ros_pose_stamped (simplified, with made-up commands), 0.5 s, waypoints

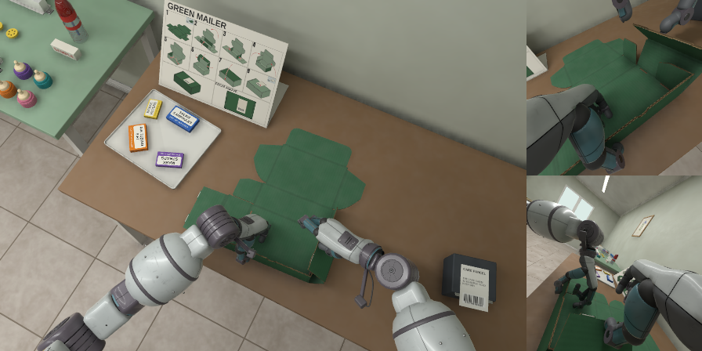R 670 -108 162, 17 45 -87, 31 82 48, 36, tips 22 19 142, 23 97 144, 8 54 93. L 606 38 22, -33 -14 -93, -93 22 29, 37, tips 22 -19 142, 23 -97 144, 9 -54 93. Base. Camera 340 -93 1260, 37 14 -92, 37 -93 0
right_pose: {position: {x: 0.6696, y: -0.1080, z: 0.1617}, orientation: {x: 0.175, y: 0.952, z: 0.247, w: 0.044}}
right_gripper: {position: 0.0361}
right_thumb: {thumb_x: 0.0220, thumb_y: 0.0193, thumb_z: 0.1420}
right_index: {index_x: 0.0228, index_y: 0.0973, index_z: 0.1438}
right_middle: {middle_x: 0.0084, middle_y: 0.0543, middle_z: 0.0929}
left_pose: {position: {x: 0.6057, y: 0.0376, z: 0.0221}, orientation: {x: 0.622, y: -0.761, z: -0.049, w: 0.175}}
left_gripper: {position: 0.0365}
left_thumb: {thumb_x: 0.0221, thumb_y: -0.0188, thumb_z: 0.1418}
left_index: {index_x: 0.0226, index_y: -0.0973, index_z: 0.1437}
left_middle: {middle_x: 0.0086, middle_y: -0.0541, middle_z: 0.0927}
base: {forward: 0.0000, left: 0.0000, turn_left: 0.000}

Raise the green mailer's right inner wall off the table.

right_pose: {position: {x: 0.6729, y: -0.0973, z: 0.1576}, orientation: {x: 0.176, y: 0.961, z: 0.212, w: 0.039}}
right_gripper: {position: 0.0370}
right_thumb: {thumb_x: 0.0223, thumb_y: 0.0194, thumb_z: 0.1422}
right_middle: {middle_x: 0.0083, middle_y: 0.0544, middle_z: 0.0926}
left_pose: {position: {x: 0.6005, y: 0.0364, z: 0.0076}, orientation: {x: 0.617, y: -0.761, z: -0.062, w: 0.189}}
left_gripper: {position: 0.0423}
left_thumb: {thumb_x: 0.0221, thumb_y: -0.0188, thumb_z: 0.1428}
left_index: {index_x: 0.0216, index_y: -0.1098, index_z: 0.1470}
left_middle: {middle_x: 0.0086, middle_y: -0.0542, middle_z: 0.0931}
base: {forward: 0.0000, left: 0.0001, turn_left: 0.001}
